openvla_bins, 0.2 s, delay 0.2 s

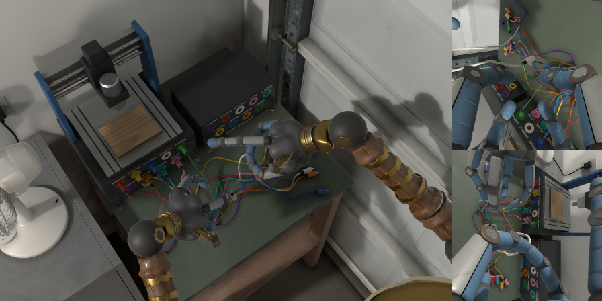R 56 11 1349, -72 19 67, 2 -96 30, 0, tips 0 -6 164, 126 0 173, 0 9 164, -115 0 177. L -46 131 1445, 46 -22 86, 33 94 7, 61, tips 0 41 179, 41 0 179, 0 -40 178, -40 0 178. Base. Camera 2301, -3 -50 -87

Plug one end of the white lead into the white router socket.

128 124 121 135 125 130 0 128 128 128 128 128 128 128 128 128 128 128 128 130 124 120 128 128 128 80 128 128 128 128 128 128 128 128 128 128 128 128 128 128 128
